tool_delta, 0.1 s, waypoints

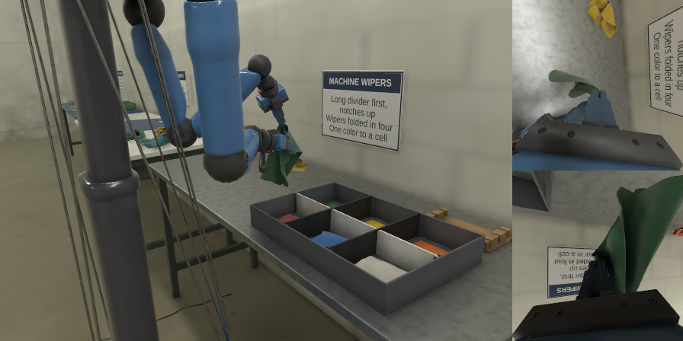R 103 306 1280, 60 35 72, -80 20 56, 3. L 78 210 1317, 30 83 46, 89 -42 18, 2. Base. Camera 512, -1 29 96, 100 5 0

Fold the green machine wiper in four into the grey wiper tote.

R500500499499501501497 L500500500500500500498 B500500500
